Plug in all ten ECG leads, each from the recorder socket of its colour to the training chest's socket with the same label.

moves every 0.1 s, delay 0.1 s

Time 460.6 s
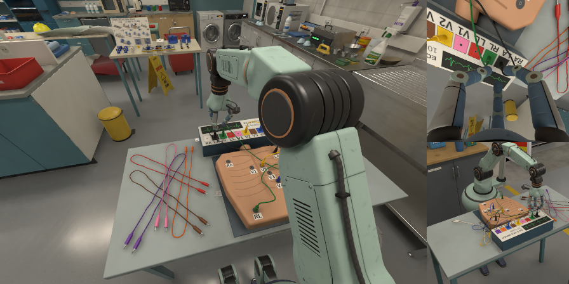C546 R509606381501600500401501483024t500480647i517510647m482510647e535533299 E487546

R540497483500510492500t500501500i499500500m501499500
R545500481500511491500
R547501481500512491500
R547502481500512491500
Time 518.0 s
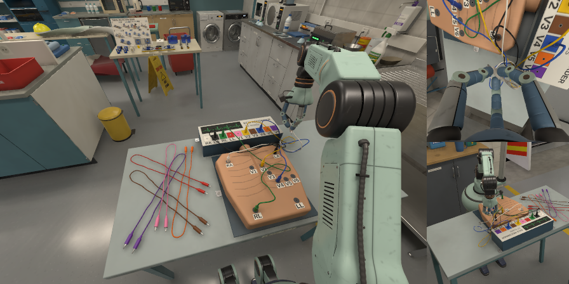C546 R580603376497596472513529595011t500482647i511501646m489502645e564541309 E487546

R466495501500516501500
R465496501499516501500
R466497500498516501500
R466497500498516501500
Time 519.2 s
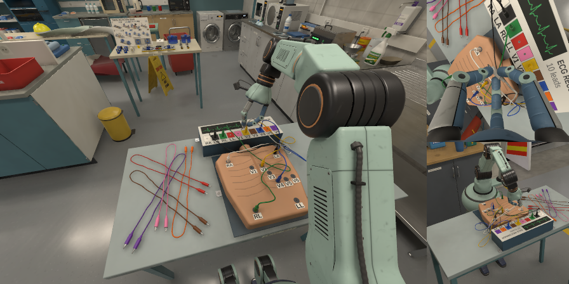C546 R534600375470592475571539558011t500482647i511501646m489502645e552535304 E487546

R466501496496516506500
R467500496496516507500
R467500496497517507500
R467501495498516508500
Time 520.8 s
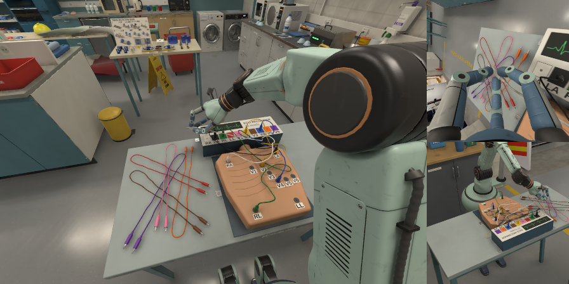C546 R484601370430571506570571494011t500482647i511501646m489502645e544522287 E487546

hold
hold
hold
R499495502
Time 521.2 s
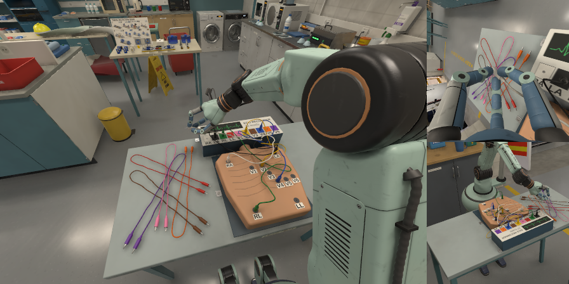C546 R483601370429571506570571494011t500482647i511501646m489502645e544523288 E487546

R498491505500499499500
R498493505499498494500
R498498504499496490500
R497501504500494487500
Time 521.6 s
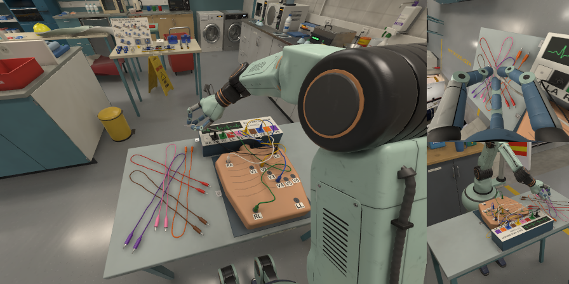C546 R483599371434575504574567495011t500482647i511501646m489502645e543523288 E487546

R497502505500493484500
R498502505500493483500
R498503505500493483500
R497503504501493483500
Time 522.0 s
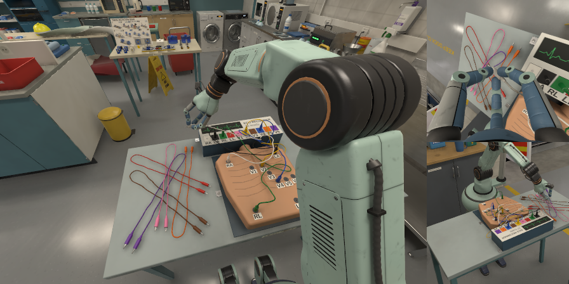C546 R483600373452588499588548503011t500482647i511501646m489502645e539527292 E487546

R497503504502492483500
R497503504502493484500
R498504504502493484500
R498504503503493483500
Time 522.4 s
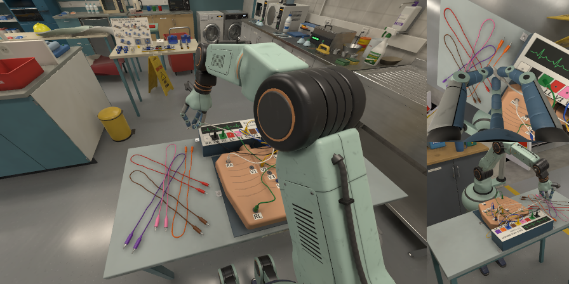C546 R482602375476597497596524514011t500482647i511501646m489502645e532532297 E487546

R497504503504493483500
R498504502504493484500
R499505502504493484500
R500505502505492484500
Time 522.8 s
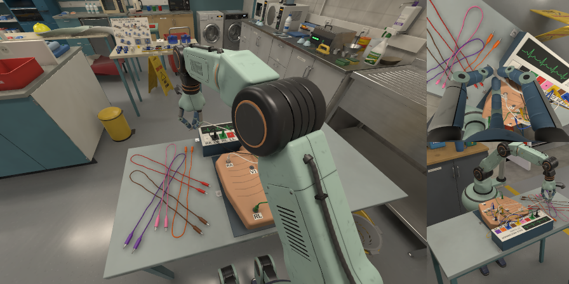C546 R483603376501600501597499525011t500482647i511501646m489502645e525537300 E487546

R500505502505492484500
R500505501505493484500
R500505501506493484500
R501505501507493484500
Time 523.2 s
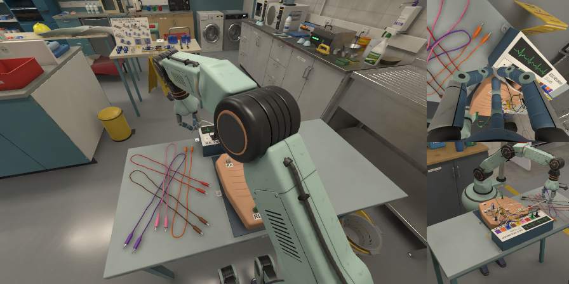C546 R483605377524597510590474534011t500482647i511501646m489502645e518540300 E487546

R501506500507493484500
R501505500507493485500
R502505500508493485500
R503505500509493486500
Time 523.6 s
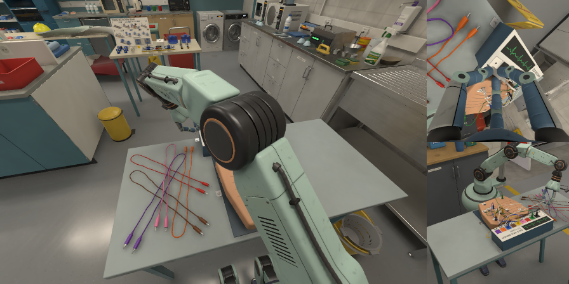C546 R485607378544587524577450539011t500482647i511501646m489502645e513542298 E487546

R502505500509492486500
R502504499508493487500
R502504499507494489500
R506507500505496492500
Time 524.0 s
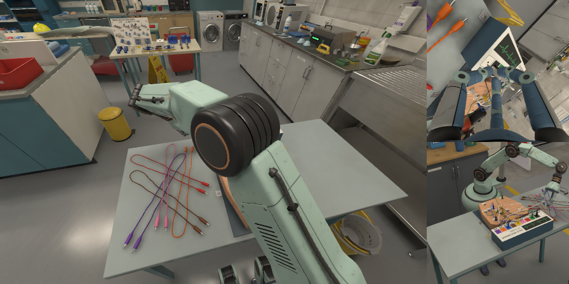C546 R486609378556573539562432539011t500482647i511501646m489502645e510541295 E487546

R509510501503498495500
R511510501502499498500
R510509501
R507506500
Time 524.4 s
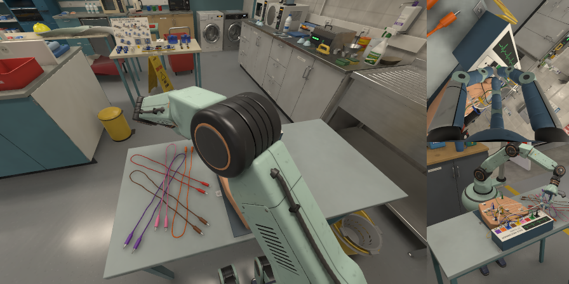C546 R490613379559567544556426538011t500482647i511501646m489502645e510540294 E487546

R504504500
hold
hold
R500501500
hold
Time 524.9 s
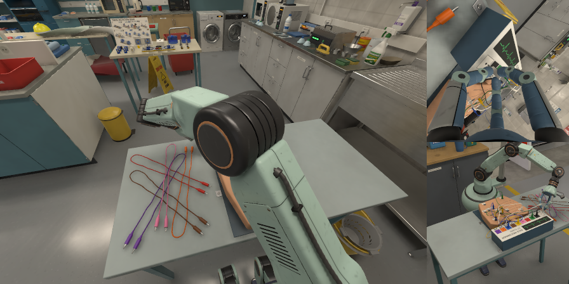C546 R491614379559567544556426538011t500482647i511501646m489502645e511540294 E487546

R500500500
hold
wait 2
R501502499500500498500
R502503499501500497500
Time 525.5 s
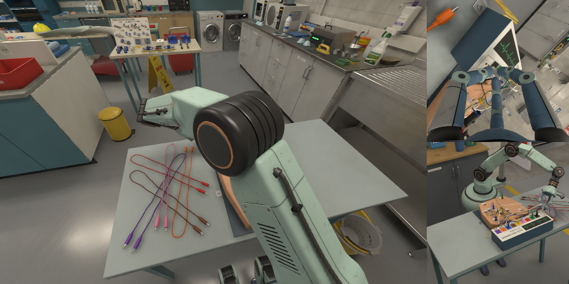C546 R491614379559567544556426538011t500482647i511501646m489502645e511540294 E487546

R502504499502500497500
R502503499
R503503500
R504502500
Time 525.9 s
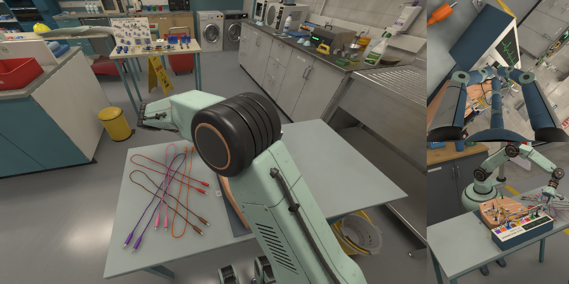C546 R492616379562564545553423537011t500482647i511501646m489502645e510541294 E487546

R504502500
R503502500
R504503501
R504503501
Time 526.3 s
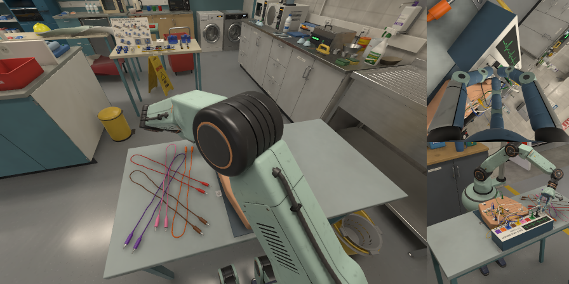C546 R494617379562564545553423536011t500482647i511501646m489502645e511540294 E487546

R502504500
hold
R500505500
R499505501
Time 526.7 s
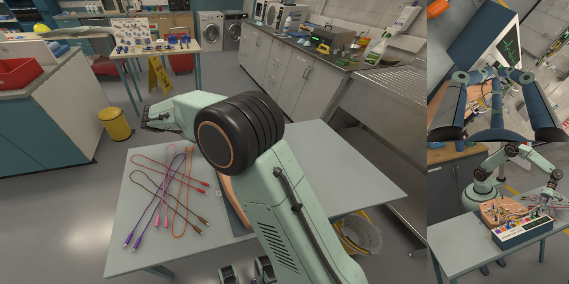C546 R494617379562564546553423536011t500482647i510503646m489503645e511540294 E487546

R499506500
R499507500
R500507500
R500505500
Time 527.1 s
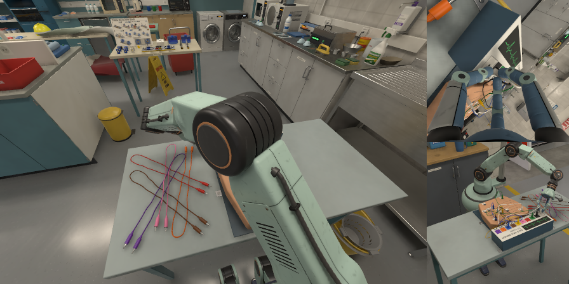C546 R494619379562564545553423536010t500482647i509503646m490504645e510541295 E487546

hold
Ri486499493
Ri486501494m512494493
hold
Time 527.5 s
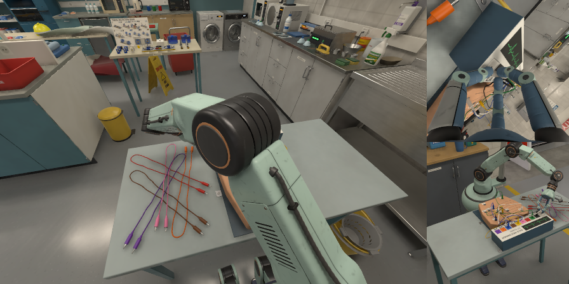C546 R494620379562564545553423536010t500482647i510500645m492506645e510541295 E487546

Rm511493493
hold
hold
R499499500
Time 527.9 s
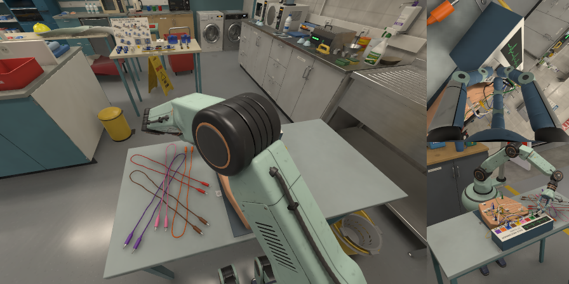C546 R494620379562564545553423537010t500482647i510500646m492506645e510541295 E487546

R499496500
R499493500
R498489499
R496484497
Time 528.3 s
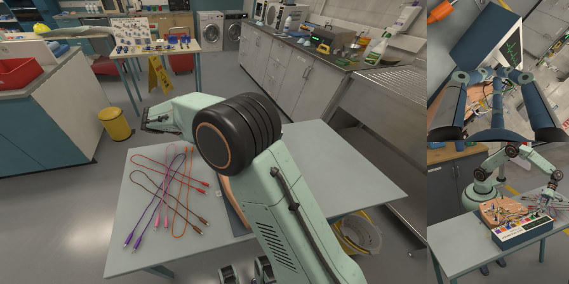C546 R494618378562564545553424537010t500481647i509500645m491504645e510541295 E487546

R494481496
R494484495
R494488496
R496492497
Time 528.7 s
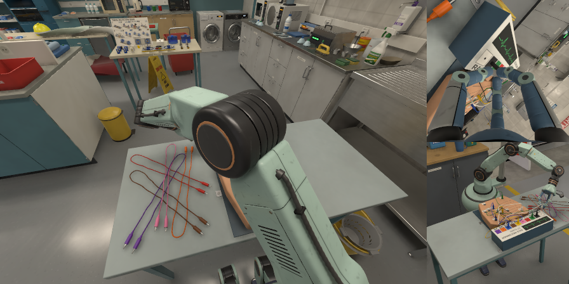C546 R491611377562564545553424537010t500481647i509500645m490503645e511538292 E487546

R497495498
hold
hold
hold
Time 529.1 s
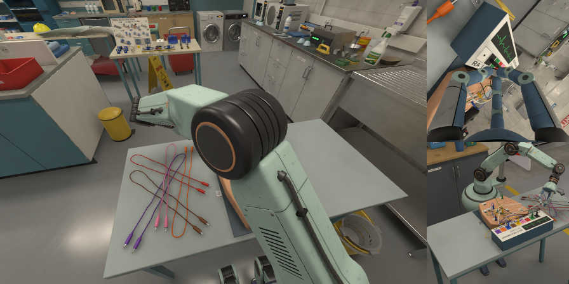C546 R490609376562564545553424536010t500481647i509501645m490503645e511538292 E487546

hold
hold
R504495495
R509491489499499501500
R514491483496495505500
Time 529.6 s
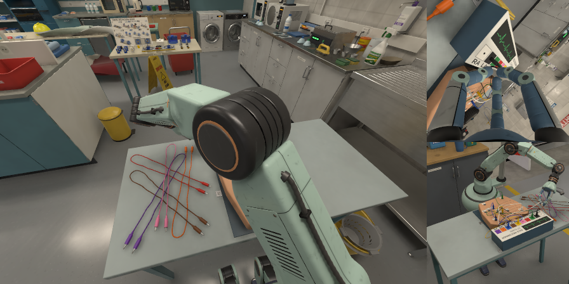C546 R491607374561564545553424537010t500481647i509501645m490503645e511537291 E487546

R517493479494492508500
R521495476492491509500
R523498473490490510500
R523499472490489510500
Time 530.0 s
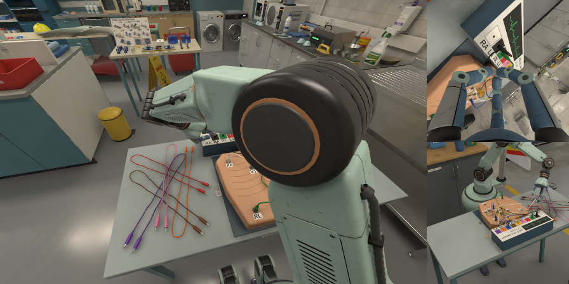C546 R499605365548575545556434550010t500481647i509501645m490503645e523525282 E487546

R523500472490489510500
R524502472489489509500
R524503473488489509500
R523504474487489508500
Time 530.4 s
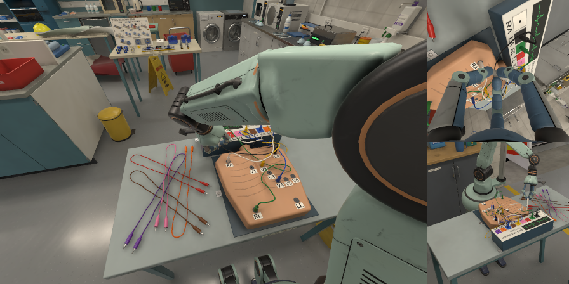C546 R509606353529587540553451569010t500481647i509501645m490503645e539515269 E487546

R523505474487489508500
R522507474487488507500
R522509474488488506500
R522511474487489506500
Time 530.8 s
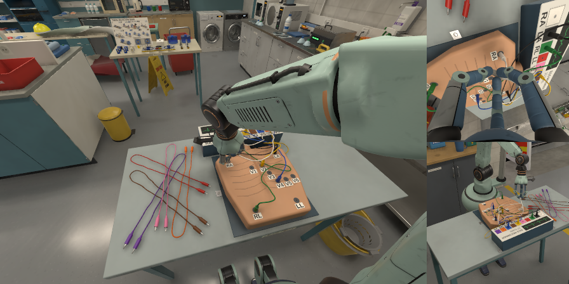C546 R518609341513596526544471585010t500481647i509501645m490503645e548510259 E487546

R521512476487489506500
R520515477486488505500
R519518478486488504500
R516519482488490503500
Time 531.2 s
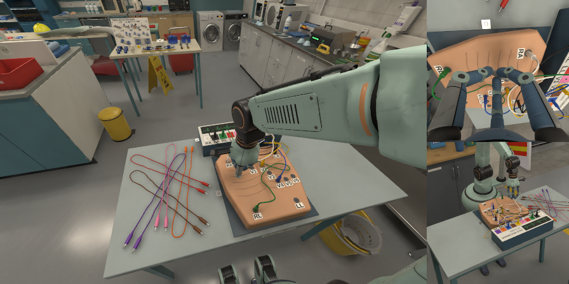C546 R527616330502600508530492595010t500481647i509501645m490503645e551509254 E487546

R511518487490492502500
R508517491491493501500
R506515494493494501500
R503513496495496501500
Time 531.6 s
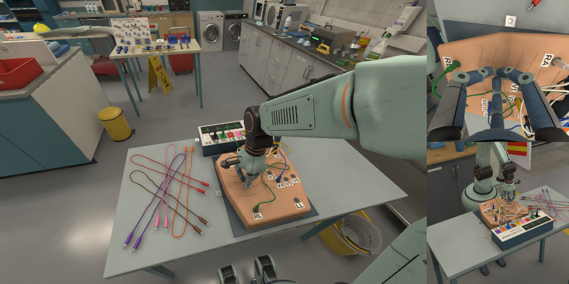C546 R532623324499600494519506598009t500481647i509501645m490503645e550510258 E487546

R502511497497498500500
R501509499
R500506500
R500505500
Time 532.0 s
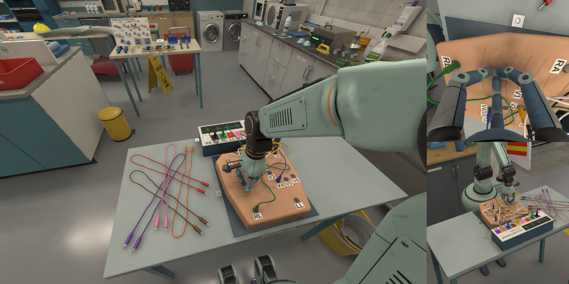C546 R532627323498599490516510598009t500481647i509501645m490503645e549511263 E487546

hold
hold
Ri491499496m509497495
Ri497500499m503499499
Rt500499500i501501500m499501500
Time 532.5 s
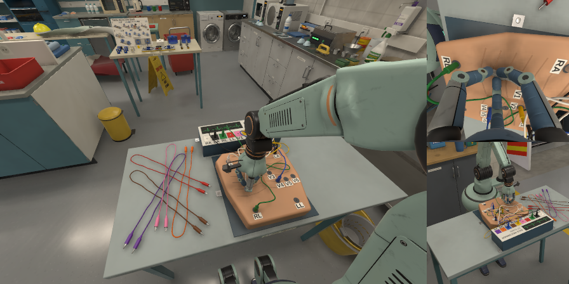C546 R532627323498599490516510598009t500481646i509500645m490503645e549511263 E487546

Rt500497500i503502500m497502500
Rt500496500i503503500m497502500
hold
Rm499501501
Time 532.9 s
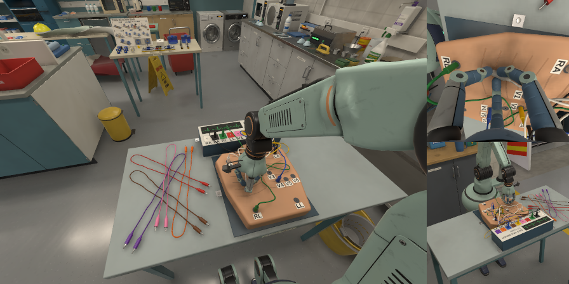C546 R532628323498599490516511598014t500479646i511501645m488504644e549511263 E487546

Rt500499500m500501500
R500499500t500499500m500501500
R500497501
R500494502t500503500
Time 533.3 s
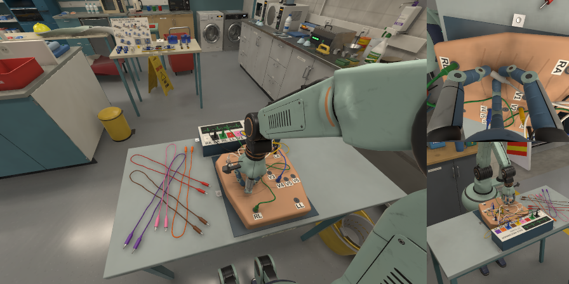C546 R532628323498599490516510598018t500477646i513502645m486505645e549511263 E487546

R501491504497500500500t500504500
R501489505494500501500i500501501
R501489508489500502500
R501490510485500503500
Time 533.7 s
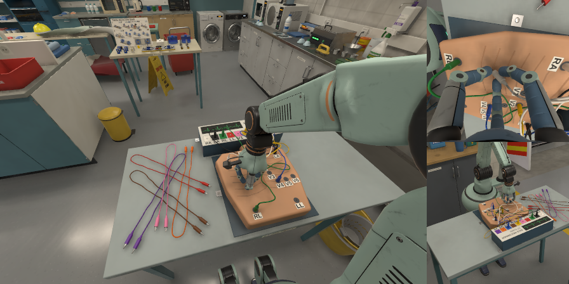C546 R533625324498599486516514598016t500480646i513503645m486506645e548512264 E487546

R501492512484500503500i499499499
R502492512484499503500
R502493512483499503500
R502495513484500502500m501499500
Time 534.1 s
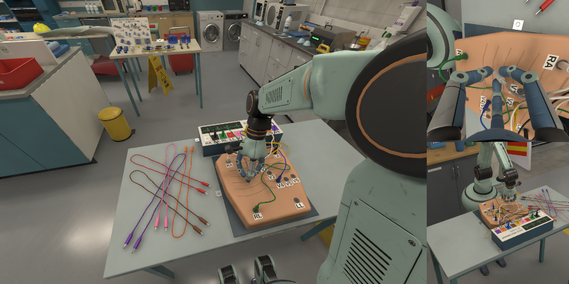C546 R533620328494593463514537592016t500480646i513503646m486506645e547517278 E487546

R502497514484500502500
R502498514484500503500
R502500512485500502500
R502503510487500502500
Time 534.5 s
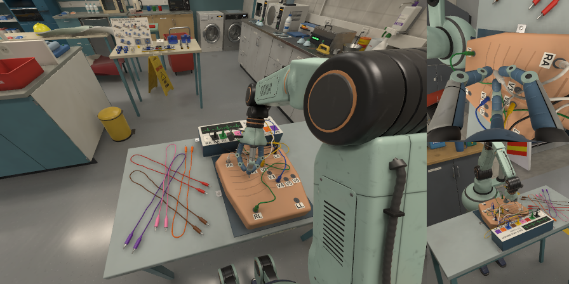C546 R534618333491581442512559580016t500480646i513502645m486505645e547526293 E487546

R501506508491500501500
R501507507494500501500m501499499
R501506504
R501505502
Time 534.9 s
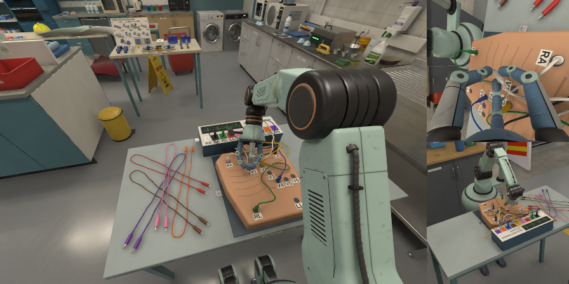C546 R534619337489571431511570570016t500480646i513502645m486505645e547535304 E487546

R500503500i499501500m501500499
hold
hold
hold
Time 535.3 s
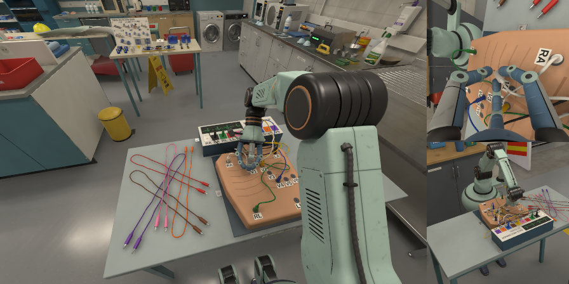C546 R535621337489571430511571570016t500480646i513503646m487505645e547536305 E487546

Rm501500500
hold
hold
Ri498500499
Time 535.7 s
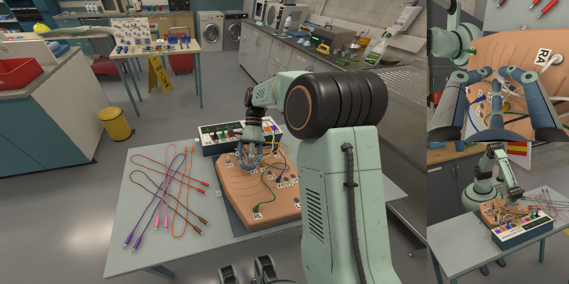C546 R534621337489571430511570570016t500480646i513503646m486505645e547536305 E487546

hold
R500500495
R499501489
R497503480
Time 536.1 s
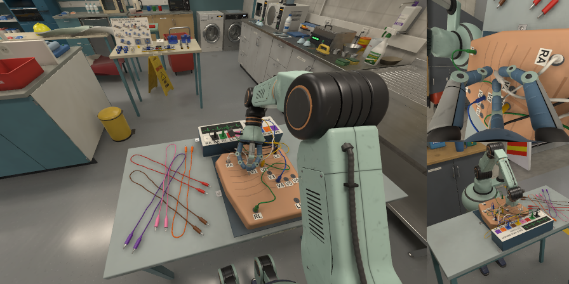C546 R535621336489571430511570570015t500480646i512503645m486505645e547535304 E487546

R496506473
R496510475
R498512485i499500500
R499513494
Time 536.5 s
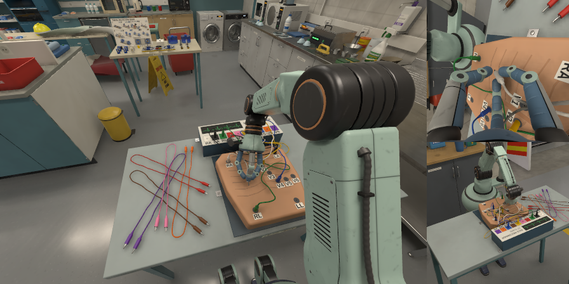C546 R533624327489571431511570570015t500480646i512503645m486505645e546530299 E487546

R500511499
R500507499
hold
hold
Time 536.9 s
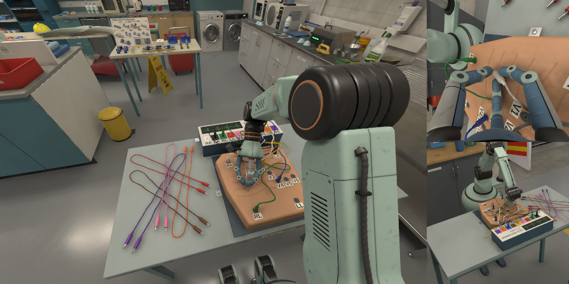C546 R533628325489571430511571570015t500480646i513503645m487505645e546531300 E487546

hold
Rt500498500i506505500m497504501
Ri507508500m495506501
Ri507508501m494508502
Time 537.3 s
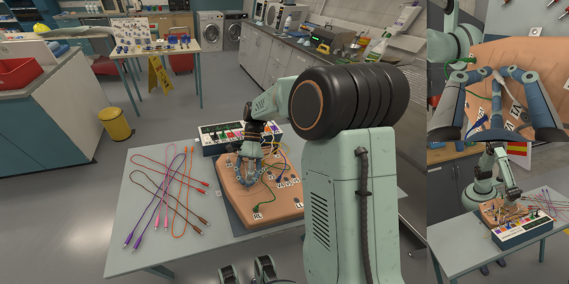C546 R533628325489571430511570570018t500479646i515504645m486505644e546531300 E487546

Ri505508502m493509503
Ri505508502m493509503
Ri505508502m493509503
Ri505508503m493510504
Ri505508503m493510504
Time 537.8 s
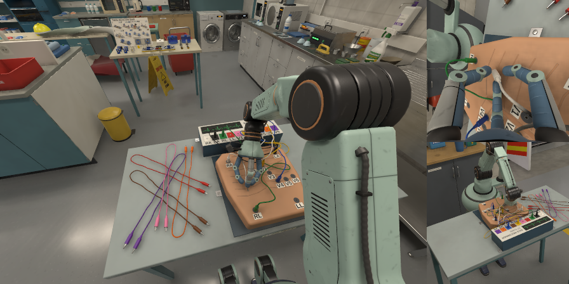C546 R533628325489571430511571570024t500478646i518508645m483508645e546531300 E487546

Ri505509503m492511504
Ri505509504
Ri505509504m492511504
Ri505510504m491512504
hold
R501502501t500501500i501504502m498505502
R501498502t500507497i493498497m507498497
R501492505t500513494i484492491m516492492
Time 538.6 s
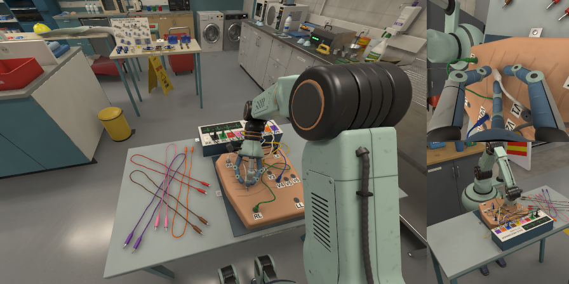C546 R533627325489571430511570570025t500479646i518509646m482510646e546531300 E487546

R502485512t500518491i477487486m523487486
R502484517m517490489
R502488519t500512495i486491492m513492492
R502493516t500511495i487492493m512493493
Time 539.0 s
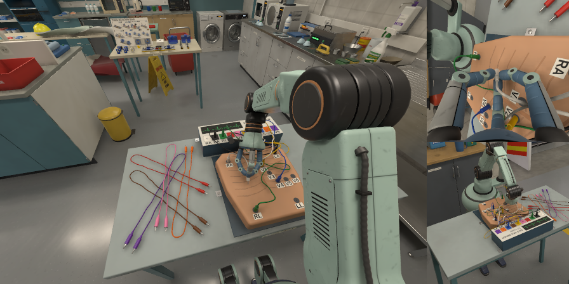C546 R534621331489571430511570570006t500487643i508506642m492505641e546531300 E487546

R502497510t500510496i489492494m511493494
R501499505t500509496i491494494m509495495
R500499502t500506498i494496497m506497498
Rt500503499i497498499m503499499
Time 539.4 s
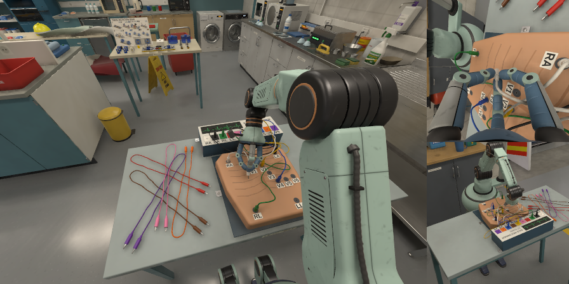C546 R534620335489571430511570570007t500486644i509506643m492505643e547534303 E487546

R500500500t500502499i499499500m501500500
Rt500501500i500499501m500500501
Ri501500501m499501501
Rt500500501i502500501m498501501
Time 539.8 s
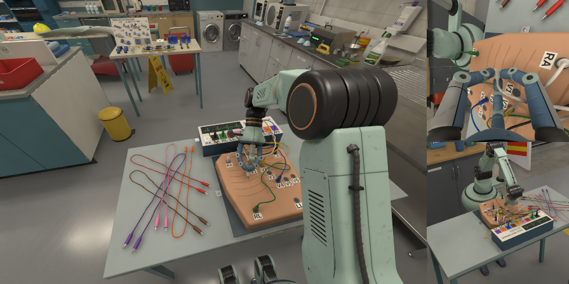C546 R534620335489571430511570570010t500485645i510507645m490506644e547534303 E487546

hold
hold
R500498500t500502499i499499499m501499500
R500496500t500505497i494496497m506496497
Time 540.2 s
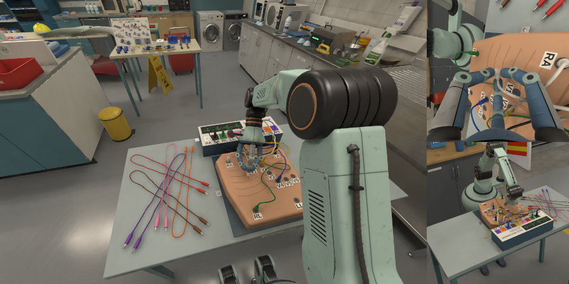C546 R534620335489571430511570570012t500485646i512507645m489507645e547534303 E487546

R500495500t500509496i489493494m511493494
R500495500t500512495i486492492m514492492
R500496501t500514493i484490489m516491489
R500497501t500516491i480488487m519489487
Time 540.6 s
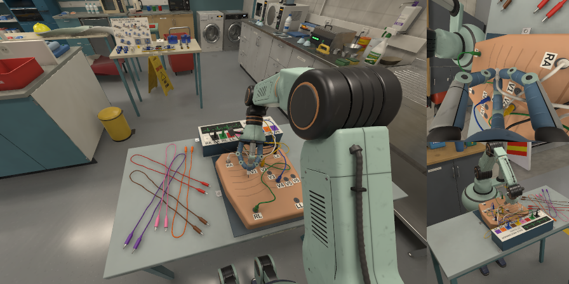C546 R534618335489571430511570570007t500488645i509506644m491505644e547533302 E487546

R500498500t500517491i480488486m520488486
Rt500517490i480488485m520488485
Rt500518490i479487485m521488485
Rt500518489i478487484m522488484
Rt500519489m522487484
Ri477486483m523487483
